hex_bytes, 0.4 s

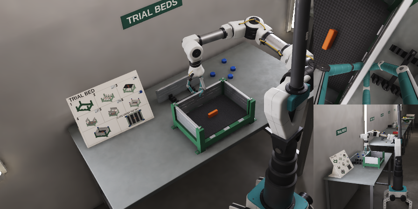R 61 1229 1445, 3 100 -2, -51 3 86, 0, tips 0 -10 196, 3 4 196, -3 4 196. Base. Camera 1368, -9 66 75, 99 14 0

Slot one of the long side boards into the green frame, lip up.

8017F97F9800800800FFF80068389F9A790A8FF65490D90A800800800
